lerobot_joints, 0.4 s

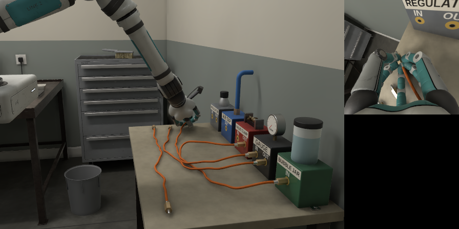R joints -16 55 92 104 28 45, 708 307 28, 42 60 -68, -39 -56 -73, 12, tips 0 -18 144, 13 -5 144, 7 9 144, -8 9 144, -13 -5 144. Torso joints 685. Base. Camera 410 -897 384, 18 95 -26, 98 -19 0
{"j1.pos": -16.1, "j2.pos": 55.2, "j3.pos": 92.3, "j4.pos": 104.3, "j5.pos": 28.2, "j6.pos": 45.2, "grip.pos": 7, "thumb_x.pos": 0.0, "thumb_y.pos": -18.3, "thumb_z.pos": 143.9, "index_x.pos": 12.8, "index_y.pos": -4.7, "index_z.pos": 144.1, "middle_x.pos": 7.4, "middle_y.pos": 8.7, "middle_z.pos": 144.0, "ring_x.pos": -7.7, "ring_y.pos": 9.0, "ring_z.pos": 144.3, "little_x.pos": -13.2, "little_y.pos": -4.5, "little_z.pos": 143.9, "t1.pos": 684.6, "forward.pos": 0.0, "left.pos": 0.0, "turn_left.pos": 0.0}

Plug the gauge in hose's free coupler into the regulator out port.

{"j1.pos": -16.1, "j2.pos": 51.7, "j3.pos": 93.9, "j4.pos": 100.8, "j5.pos": 27.7, "j6.pos": 49.1, "grip.pos": 0, "thumb_x.pos": 0.0, "thumb_y.pos": -5.4, "thumb_z.pos": 135.8, "index_x.pos": -10.6, "index_y.pos": 4.4, "index_z.pos": 125.9, "middle_x.pos": -6.9, "middle_y.pos": -10.0, "middle_z.pos": 126.9, "ring_x.pos": 7.6, "ring_y.pos": -9.7, "ring_z.pos": 127.1, "little_x.pos": 8.3, "little_y.pos": 2.5, "little_z.pos": 128.4, "t1.pos": 684.6, "forward.pos": 0.0, "left.pos": 0.0, "turn_left.pos": 0.0}
